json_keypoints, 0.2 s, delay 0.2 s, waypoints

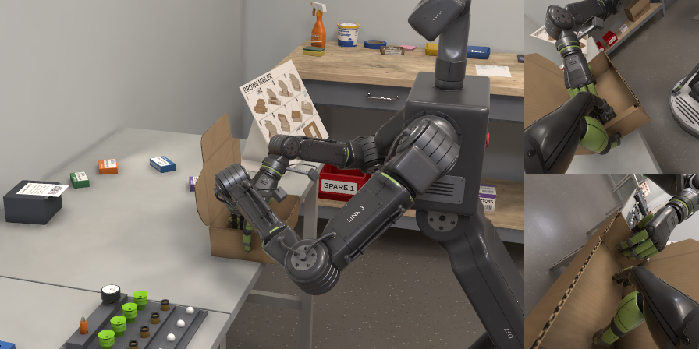R 477 -49 865, 33 0 -94, 6 100 3, 96, tips 14 -13 122, 21 105 124, 4 106 125, -13 107 122, -28 104 102. L 435 95 891, 0 1 -100, -4 100 1, 27, tips 15 -26 124, 21 -68 125, 4 -69 125, -12 -68 122, -28 -67 109. Base. Camera -28 1659 1704, 25 -90 -36, -96 -27 1
{"right": {"points": [437.2, -49.5, 977.9, 473.2, -106.8, 863.1, 480.0, 8.9, 866.0], "thumb": [14.3, -12.8, 121.6], "index": [21.2, 104.7, 124.2], "middle": [4.2, 106.1, 125.1], "ring": [-12.8, 106.8, 121.7], "little": [-28.1, 104.1, 102.4]}, "left": {"points": [434.9, 93.8, 1011.2, 434.5, 118.7, 891.4, 436.2, 71.4, 890.9], "thumb": [15.3, -26.3, 124.0], "index": [20.8, -68.2, 125.1], "middle": [4.1, -69.1, 124.8], "ring": [-12.1, -67.7, 121.7], "little": [-28.0, -66.9, 109.1]}, "base": [0.0, 0.0, 0.000]}

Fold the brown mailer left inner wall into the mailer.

{"right": {"points": [437.5, -52.3, 965.3, 472.1, -106.0, 850.2, 478.0, 2.2, 852.5], "thumb": [18.4, -7.2, 122.5], "index": [22.2, 91.7, 127.2], "middle": [4.3, 105.7, 125.3], "ring": [-12.7, 106.7, 121.9], "little": [-28.0, 103.5, 102.9]}, "left": {"points": [435.0, 98.4, 996.1, 434.9, 110.2, 876.2, 435.6, 88.2, 876.0], "thumb": [18.6, -59.8, 111.5], "index": [20.1, -50.4, 120.0], "middle": [4.0, -59.0, 122.5], "ring": [-12.1, -62.1, 120.0], "little": [-28.0, -64.9, 109.1]}, "base": [0.5, -0.3, 0.000]}
